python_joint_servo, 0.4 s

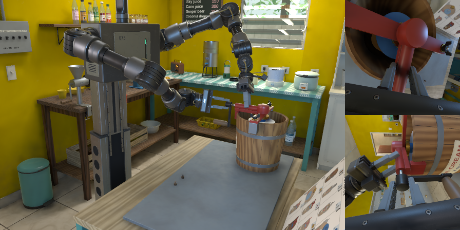R joints 73 -20 -133 80 46 -65 -24, 511 269 281, 79 61 -11, 6 -25 -97, 27. L joints -60 144 24 102 -13 7 -10, 607 302 286, 35 -32 -88, 22 -88 41, 28. Torso joints 938. Base. Camera 1285 -851 640, -68 67 -30, 70 72 1
right.servo_j([1.277, -0.346, -2.320, 1.404, 0.801, -1.138, -0.417])
right.gripper.move(0.027)
left.servo_j([-1.039, 2.508, 0.420, 1.772, -0.229, 0.114, -0.167])
left.gripper.move(0.028)
torso.move(0.938)
base.move(0.000, 0.000, 0.000)

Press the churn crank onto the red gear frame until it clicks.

right.servo_j([1.241, -0.320, -2.257, 1.372, 0.774, -1.078, -0.460])
right.gripper.move(0.000)
left.servo_j([-1.043, 2.498, 0.425, 1.770, -0.217, 0.118, -0.166])
left.gripper.move(0.000)
torso.move(0.937)
